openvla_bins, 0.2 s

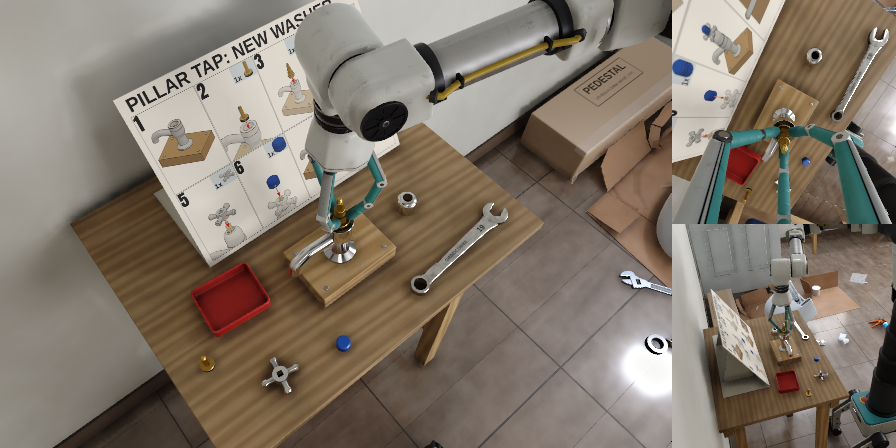R 6 -15 788, 1 54 84, 60 67 -43, 14, tips 0 -13 199, 11 7 199, -12 7 199. Base. Camera 1633, 0 -53 -85

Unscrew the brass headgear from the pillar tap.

128 128 128 127 86 61 0 128 128 128 128 128 128 128 128 128 128 128 128
